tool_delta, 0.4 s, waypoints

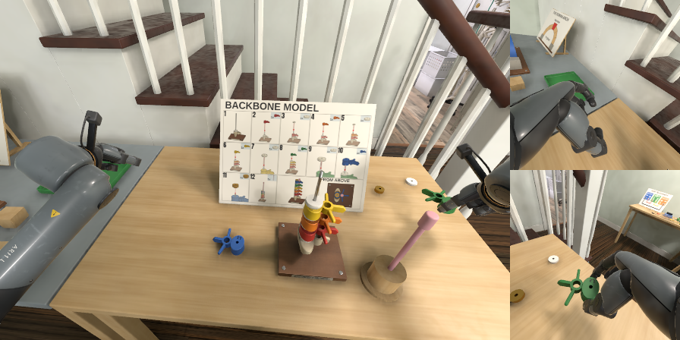R 488 411 364, -15 93 34, 96 6 28, 25, tips 16 17 124, 26 72 125, 6 45 64, -13 42 57. L -326 339 465, 43 64 64, 88 -11 -47, 26, tips 17 -17 108, 27 -76 110, 6 -44 75, -13 -41 66. Base. Head 3 39. Camera 1260, 0 63 77, 100 0 0

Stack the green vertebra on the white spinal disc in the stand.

R494516429493501517484t502507500i499493499m500500500r500501500 L501501500500500500501t500500500i500500500m500500500r500500500 B501500499 E498500
